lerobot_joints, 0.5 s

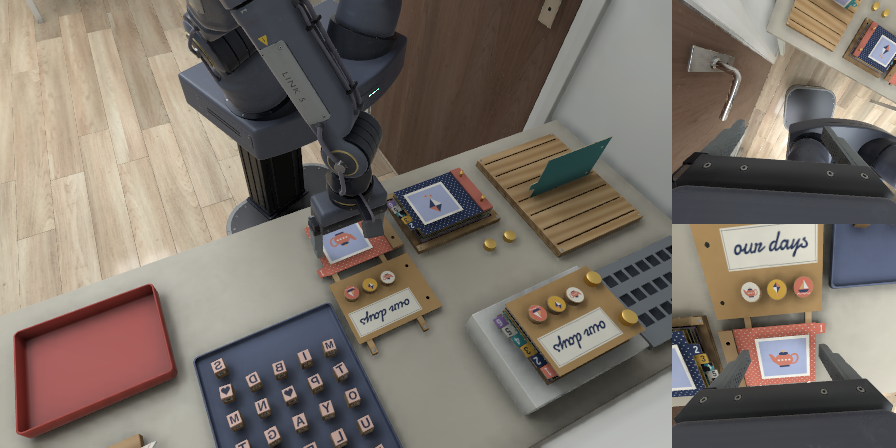R joints 7 33 -2 118 -38 32 45, 395 -251 43, 0 0 -100, -35 -94 0, 98. L joints 3 -17 10 109 -17 90 7, 273 269 355, 0 0 -100, 0 -100 0, 110. Torso joints 501. Base. Camera 677 -570 668, -41 42 -81, 71 70 1
{"right_j1.pos": 6.5, "right_j2.pos": 33.1, "right_j3.pos": -2.1, "right_j4.pos": 117.6, "right_j5.pos": -37.6, "right_j6.pos": 32.0, "right_j7.pos": 44.6, "right_grip.pos": 89, "left_j1.pos": 3.3, "left_j2.pos": -16.9, "left_j3.pos": 10.4, "left_j4.pos": 108.9, "left_j5.pos": -16.8, "left_j6.pos": 90.2, "left_j7.pos": 7.0, "left_grip.pos": 100, "t1.pos": 501.3, "forward.pos": 0.0, "left.pos": 0.0, "turn_left.pos": 0.0}

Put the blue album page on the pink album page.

{"right_j1.pos": -4.9, "right_j2.pos": 36.3, "right_j3.pos": 1.2, "right_j4.pos": 110.6, "right_j5.pos": -33.3, "right_j6.pos": 40.4, "right_j7.pos": 53.2, "right_grip.pos": 89, "left_j1.pos": 3.3, "left_j2.pos": -16.9, "left_j3.pos": 10.4, "left_j4.pos": 108.9, "left_j5.pos": -16.8, "left_j6.pos": 90.2, "left_j7.pos": 7.0, "left_grip.pos": 100, "t1.pos": 501.3, "forward.pos": -0.2, "left.pos": 0.0, "turn_left.pos": 0.0}
